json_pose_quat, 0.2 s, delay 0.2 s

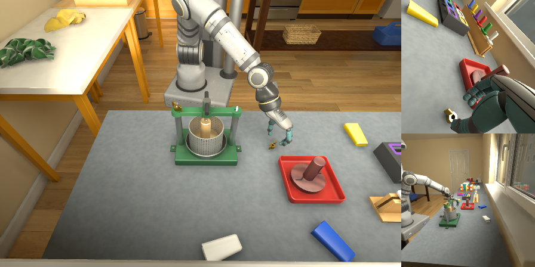R 361 385 51, -1 0 -100, 56 83 0, 36, tips 13 15 105, 18 64 105, 4 63 105. Base. Camera 868 257 576, -65 -17 -74, -25 97 0
{"arm": {"position": [0.361, 0.385, 0.051], "rotation": [0.003, -0.293, -0.956, 0.001], "gripper": 0.036, "thumb": [0.013, 0.015, 0.105], "index": [0.018, 0.064, 0.105], "middle": [0.004, 0.063, 0.105]}, "base": [0.000, 0.000, 0.000]}

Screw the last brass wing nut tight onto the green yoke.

{"arm": {"position": [0.363, 0.382, 0.033], "rotation": [0.002, -0.285, -0.959, -0.003], "gripper": 0.027, "thumb": [0.013, 0.021, 0.105], "index": [0.018, 0.059, 0.105], "middle": [0.004, 0.058, 0.105]}}
